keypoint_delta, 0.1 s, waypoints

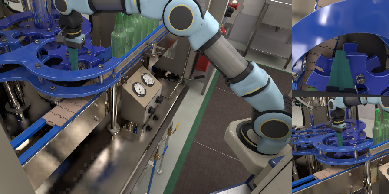R -228 462 693, -4 100 2, -98 -5 22, 0. Camera 1561, 6 64 76, 100 -10 0

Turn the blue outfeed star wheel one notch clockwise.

R473503499485500497479496507
